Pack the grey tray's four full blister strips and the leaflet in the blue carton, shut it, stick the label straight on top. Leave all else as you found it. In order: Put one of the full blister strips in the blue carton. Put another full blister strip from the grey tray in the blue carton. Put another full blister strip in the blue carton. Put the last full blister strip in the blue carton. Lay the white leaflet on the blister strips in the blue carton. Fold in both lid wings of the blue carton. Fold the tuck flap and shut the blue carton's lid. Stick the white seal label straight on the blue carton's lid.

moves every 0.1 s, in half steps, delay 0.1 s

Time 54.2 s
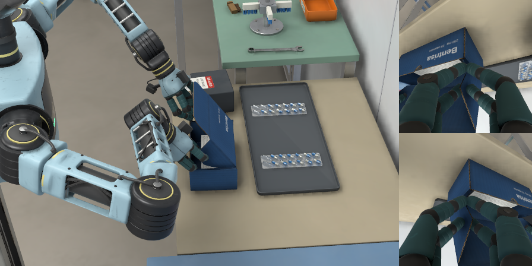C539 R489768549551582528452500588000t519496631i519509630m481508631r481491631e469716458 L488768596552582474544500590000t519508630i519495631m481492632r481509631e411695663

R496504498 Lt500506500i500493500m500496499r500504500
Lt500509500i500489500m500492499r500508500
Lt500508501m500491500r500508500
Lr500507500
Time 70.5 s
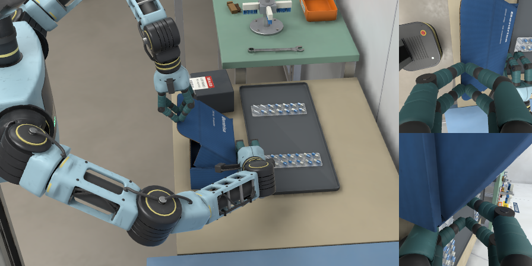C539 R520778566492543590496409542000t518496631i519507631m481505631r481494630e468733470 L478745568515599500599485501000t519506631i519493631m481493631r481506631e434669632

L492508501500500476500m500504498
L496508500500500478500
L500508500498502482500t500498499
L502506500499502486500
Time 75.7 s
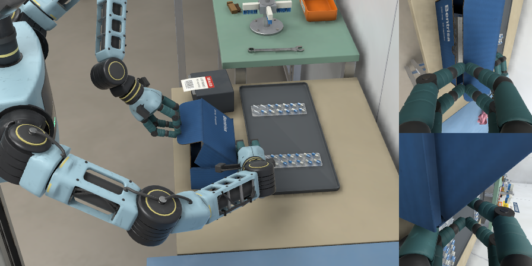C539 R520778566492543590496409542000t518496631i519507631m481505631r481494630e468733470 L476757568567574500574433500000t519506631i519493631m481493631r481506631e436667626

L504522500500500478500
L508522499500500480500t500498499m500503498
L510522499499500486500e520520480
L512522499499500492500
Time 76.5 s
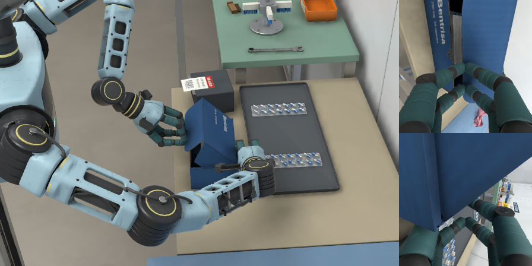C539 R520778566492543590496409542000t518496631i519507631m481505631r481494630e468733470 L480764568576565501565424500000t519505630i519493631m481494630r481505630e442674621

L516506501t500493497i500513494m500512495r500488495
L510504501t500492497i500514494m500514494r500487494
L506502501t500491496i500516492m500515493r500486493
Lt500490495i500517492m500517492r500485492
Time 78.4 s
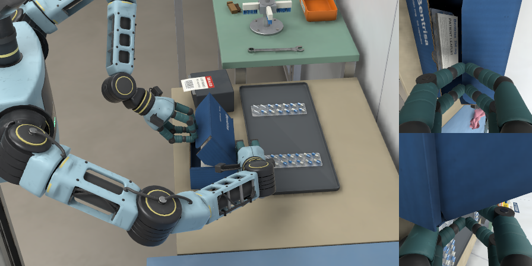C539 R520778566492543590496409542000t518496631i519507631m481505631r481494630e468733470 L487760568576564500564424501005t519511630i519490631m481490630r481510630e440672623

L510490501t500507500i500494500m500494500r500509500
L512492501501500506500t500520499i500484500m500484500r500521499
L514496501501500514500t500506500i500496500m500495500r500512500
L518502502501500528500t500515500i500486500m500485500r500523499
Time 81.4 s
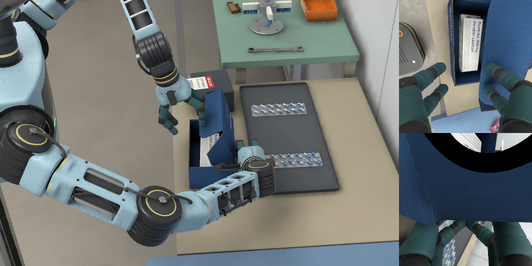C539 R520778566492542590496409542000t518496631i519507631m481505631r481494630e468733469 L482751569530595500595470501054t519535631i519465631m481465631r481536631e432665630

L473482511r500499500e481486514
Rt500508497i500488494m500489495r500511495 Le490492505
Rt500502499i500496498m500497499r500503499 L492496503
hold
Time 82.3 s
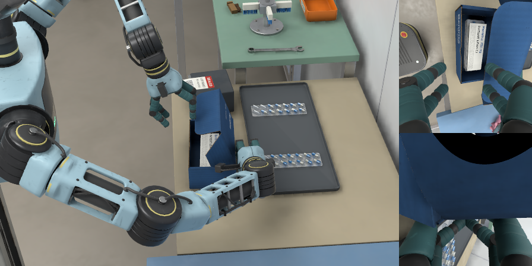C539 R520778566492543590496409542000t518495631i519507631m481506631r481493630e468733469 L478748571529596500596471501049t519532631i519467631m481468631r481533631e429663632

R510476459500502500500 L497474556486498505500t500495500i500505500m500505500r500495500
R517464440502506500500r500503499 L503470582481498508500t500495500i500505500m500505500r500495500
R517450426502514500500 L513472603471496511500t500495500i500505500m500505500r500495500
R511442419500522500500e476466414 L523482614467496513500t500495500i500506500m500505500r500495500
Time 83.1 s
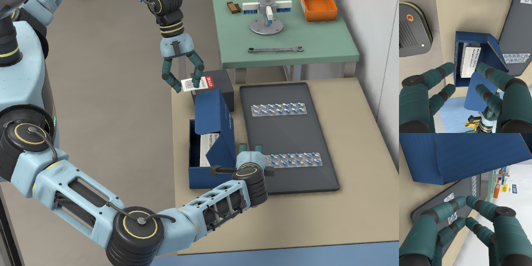C539 R519763543513543589506410542000t518495631i519508631m481506630r481493630e457722442 L485745602518593468598486513025t519521631i519479631m481478631r481523631e411681659

R418462455502526500500i500497498e433454422 L560560587463494513500t500495500i500506500m500505500r500495500
R435474474502516500500e453466452 L565564574467494511500t500495500i500506500m500505500r500495500
R459486494502508500500e478480478 L565562550473494509500t500495500i500506500m500505500r500495500
R478496504 L559554525478496506500t500495500i500506500m500505500r500495500
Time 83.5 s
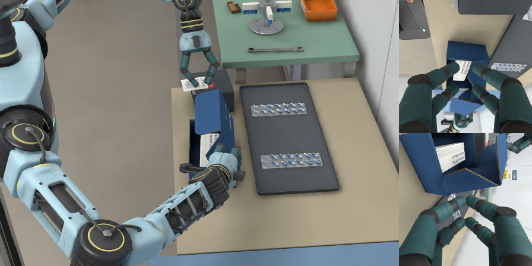C539 R507758537525542587511409541000t518495631i519508630m481506630r481493630e448715430 L496755615511585449598497518013t519515631i519486631m481484631r481517631e416692659

R489500509 L542538500486496503500t500495500i500506500m500505500r500495500
R491500509 L523522486492498501500t500495500i500506500m500505500r500495500
R489500509 L504510480t500495500i500506500m500505500r500495500
R489500509 L492502481t500495500i500505500m500505500r500495500
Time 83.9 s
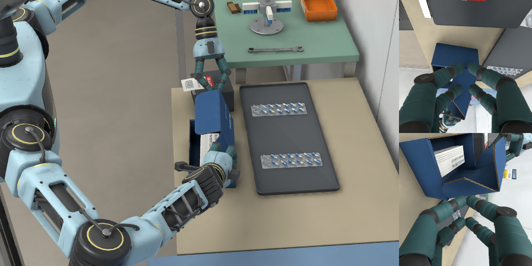C539 R506758538525542587512409540000t518495631i519508630m481506630r481493630e448714431 L501761614511582443598500519000t519509631i519492631m481489631r481512631e422696657

R489502511 L488502481t500495500m500505500r500495500
R489502513 L486502481m500505500r500495500
R488502517 L486502481t500499500i500503499m500502500r500497500
R484502520 L484502479t500495498i500508497m500505498r500495498
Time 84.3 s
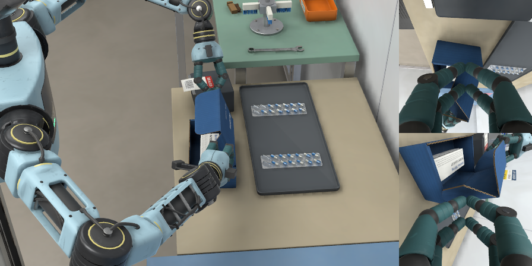C539 R504758540525542587512409540000t518495631i519508630m481506630r481493630e449714431 L500761612511582443598500519000t519506632i519493632m481493631r481508631e421696657

R484500522 L484500477m500505498
R484502524 L484500475m500505498
R486502523 L486502475r500495498
R488502521 L488502475
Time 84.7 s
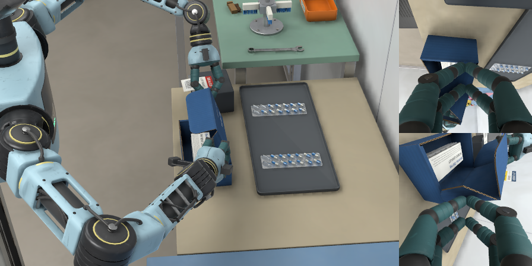C539 R502759544525542587512409540000t518495631i519508630m481506630r481493630e451714433 L497762607511582443598500519000t519506632i519494632m481494631r481507631e420695658

R488502519 L486506477
R486506517 L486506479t500496498i500507497
R485512513 L485512485m500504498
R485516509 L485514489r500496498
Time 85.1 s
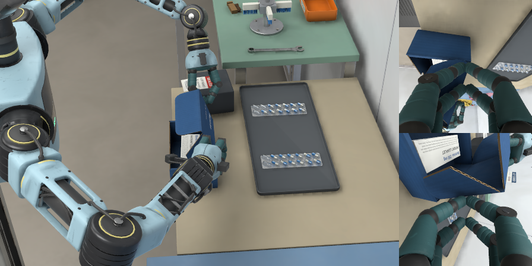C539 R500760547524542587512409540000t518495631i519508630m481506630r481493630e453712434 L495763604511582443598500519000t519506631i519494632m481494631r481507631e420695658

R484518505 L484518495i500506497
R482522502t500504498i500493497m500494497r500506497 L484520499t500497498m500504498
R482524500t500509495i500486493m500487493r500514493 L484524501
R482526500t500512493i500481490m500482490r500518490 L486524501e500500500
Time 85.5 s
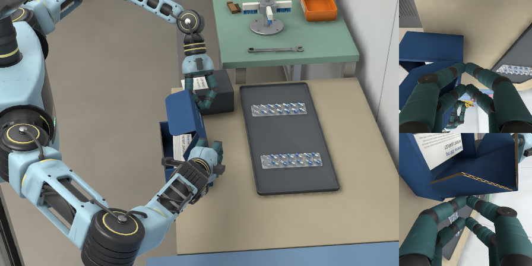C539 R497764548525542587512409540000t518495630i519507630m481506630r481494630e454713435 L493767603511582443598500519000t519506631i519494632m481494631r481507631e418696659

R486524499t500510495i500484492m500484492r500516492 L488524501e500502500
R488522499t500506498i500490496m500491496r500509496 L488520499i500505497
R490518499t500508497i500488495m500489495r500511495 L490516499
R492512501t500506498i500490496m500491496r500509496 L492512501
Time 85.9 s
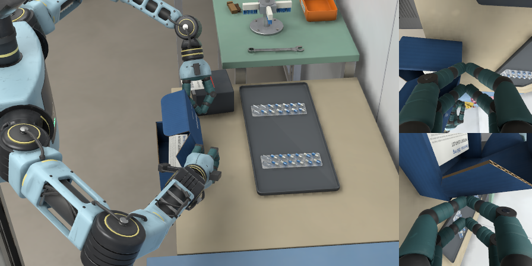C539 R496767548525542587512409540000t518496630i519507630m481505630r481494630e453714435 L492770603511582443598500519000t519506631i519494631m481494631r481507631e418697659

Rt500507498i500489496m500490496r500510496 Lt500497499m500503498
Lt500498499i500505498
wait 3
Li500504498
L498498498
L498498496
hold
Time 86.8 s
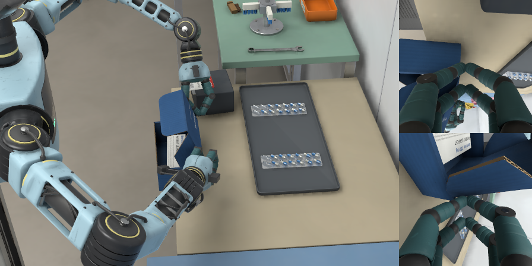C539 R495769548524542587512409540000t518496631i519508631m481505631r481494630e454715435 L491771604511582443598500519000t519506631i519494631m481494630r481507631e418697659

Lr500497498
hold
hold
R502498496 L500496504t500498499
R505496488 L503490510
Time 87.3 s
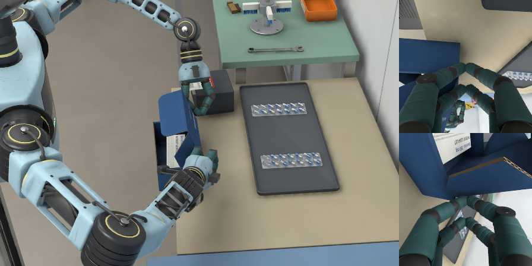C539 R495768548524542587512409540000t518496631i519508631m481505631r481494630e453715435 L491771603511582443598500519000t519506631i519494631m481494630r481507630e418697659

R510492473t500507496i500487494m500489495r500511495 L508480519
R512488461t500509496i500485493m500487494r500513494 L509472529500500502500
R506490453t500510495i500483492m500485493r500515493 L506466540498496504500r500497499
R495496448t500512494i500481490m500483491r500517491 L494464547497492506500
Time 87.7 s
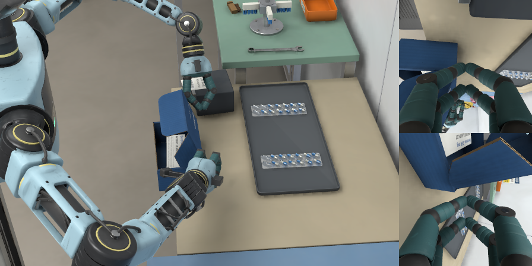C539 R497767543525542587512409541000t518496631i519507631m481505631r481494630e450718432 L492768607511582443598501519000t519507631i519494631m481494630r481507630e418697660

R473510446500498500500t500513493i500479489m500481489r500519489 L471468551491484513500
R449526446498496500500t500514492i500477488m500479488r500521488 L444474551484476522500
R426538455498494500500t500508495i500486493m500487493r500513493 L418486548479466532500
R410544464498494500500t500502499i500496498m500497499r500503499 L401496539473458539500
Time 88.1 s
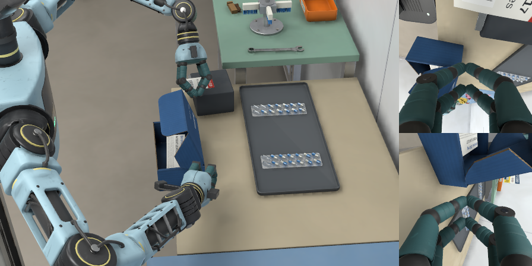C539 R492770534523543587511410541000t518497631i519507631m481505631r481494630e441719427 L487763615510579439595510529000t519507631i519494631m481494630r481507630e411696663

R400538481498492500500t500501499 L392508526470450547500
R395530494496492500500i500496498m500498498r500503498 L387516512469446551500t500499499
R390518508496492500500i500496498m500497498r500503498 L389522494465442553500i500503498
R393512516496494500500 L394526480465444553500
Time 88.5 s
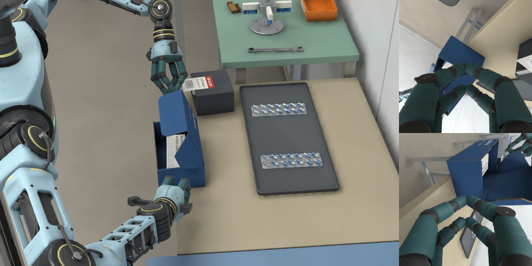C539 R475776530520544587510410543000t518495631i519508631m481506631r481493631e433717423 L469764619510570429576540551000t519507631i519494631m481494630r481507630e394700668

R413506520498494500500e506484499 L417524473472454543500t500498499i500503498
R440500522t500502499e522484504 L441520475479468532500
R460498520500496502500e537478513 L462514477486478521500
R467500517e537478511 L470512481488480519500
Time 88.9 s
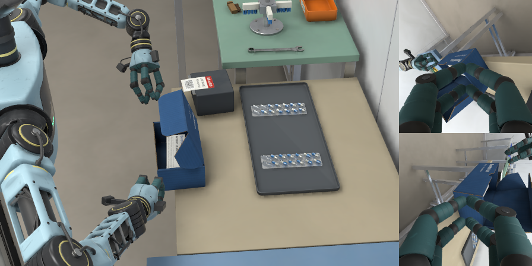C539 R461777534518545588508410544000t518495631i519508631m481506630r481493630e434714422 L455768615515560421547566559000t519507630i519494630m481494630r481507630e377706669

R469504513 L470512481490482517500
R467504511498498500500 L470512481490482517500
R462506528e544500520 L463518469486476521500e472504497
R455510552 L449530452479464532500e463502493
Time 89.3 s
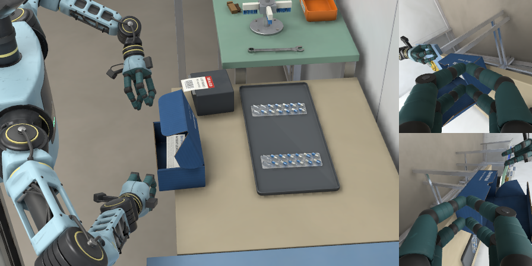C539 R455777537517545588509411544000t518495631i519508631m481506630r481493630e440712425 L450770611518556419533574559000t519507630i519494630m481494630r481507630e372708668

R457514574 L448540432474454541500e472500497
R468518587 L460544415472452543500
R487516581i500497498 L484542411473456539500
R504512564t500502499 L506536415479464532500
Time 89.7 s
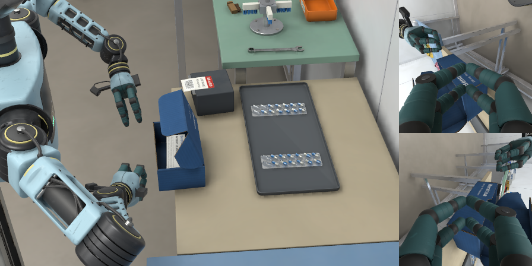C539 R450780549516545588508411545000t518495631i519508631m481506630r481493630e453715435 L444776600526549417503586552000t519507630i519494630m481494630r481507630e369708668

R516506541 L522526432484474524500
R522502520 L530516453491484515500r500496499
R525498508 L534508475
R526498502 L535502491
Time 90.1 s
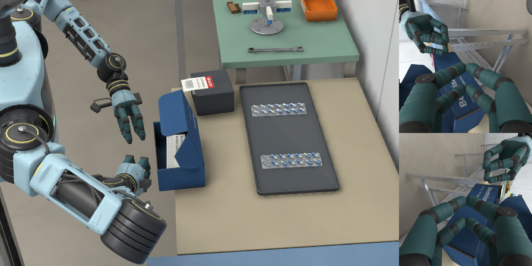C539 R453781556516546588509411545000t518495630i519508630m481506630r481493630e462717445 L449781589532546417483589542000t519507630i519494630m481494630r481507631e381710669

R528498501 L536500499500500500500i500504499
R532498501500502500500 L538500503500502500500
R538500501500504500500 L542500502500504500500
R542500500500506500500 L549498504500504498500
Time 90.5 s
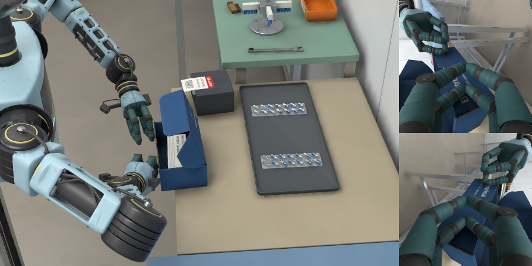C539 R459781557517546587509411545000t518495630i519508630m481506630r481493630e462715445 L456781589531545417483589542000t519507630i519494631m481494630r481507631e387710669

R544500502500506500500 L553498503500504498500
R546498502500506500500 L555498503500506500500e545514492
R546498502500506500500 L554500501500506500500e549514489
R544498502500506500500 L552500501500506500500
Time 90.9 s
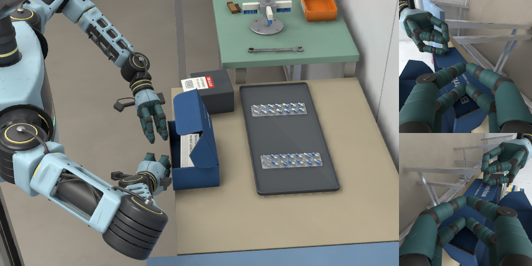C539 R467781557520546587511411544000t518495630i519508630m481506630r481493630e463715446 L465781590528545415485589543000t519507630i519494631m481494630r481507631e395712668

R544500502500506498500 L552500501
R542500502500506498500 L551498503502504500500
R538500501500506500500 L544498502502504500500
R528498501 L532498501
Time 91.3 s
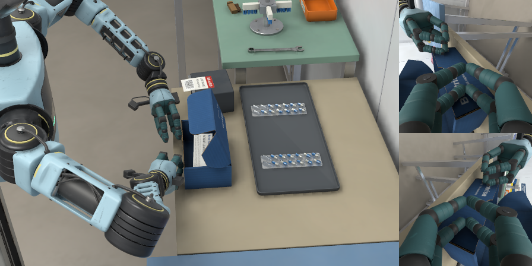C539 R475781558523546586512411544000t518495630i519508630m481506630r481493630e463714447 L474781591525545415486589543000t519507630i519494631m481494630r481507631e403713666

R518498500 L520498500r500497498
hold
hold
hold
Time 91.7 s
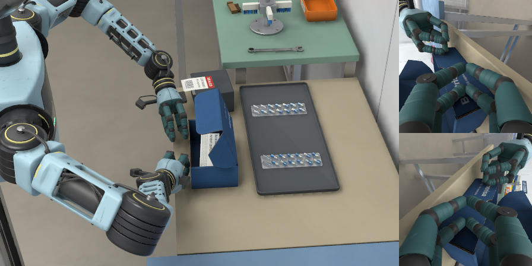C539 R477781558523546586513411544000t518495630i519508630m481506630r481493630e464714447 L477781591525546415486589544000t519507630i519494631m481494630r481507630e405713665

Lr500497499
hold
R498500498t500501499
R498500496
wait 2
Li500503498
